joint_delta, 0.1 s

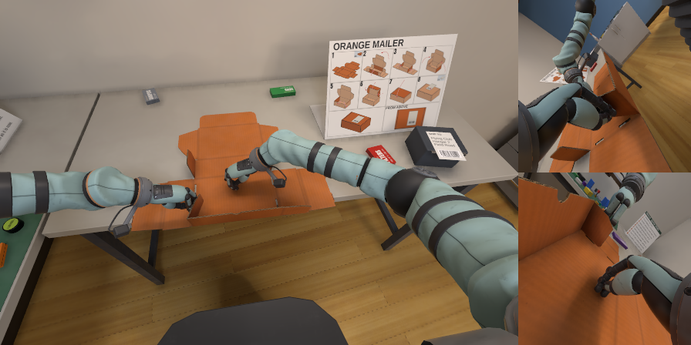R joints 54 30 -60 73 109 -53 -39, 494 -3 10, 2 17 -98, 10 98 18, 0, tips 11 50 100, 18 34 99, 4 36 99. L joints 73 63 -100 107 -47 13 102, 423 119 49, 12 -21 -97, -14 96 -23, 0, tips 12 -41 101, 21 -40 105, 3 -41 106. Torso joints 287. Base. Head -8 49. Camera 109 -10 587, 59 -10 -80, -15 -99 1

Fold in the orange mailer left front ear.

R494493500488500502488500t500496501i502503502m499504503 L609423403474508525582500t496503501i500501500m501501499 B500500500
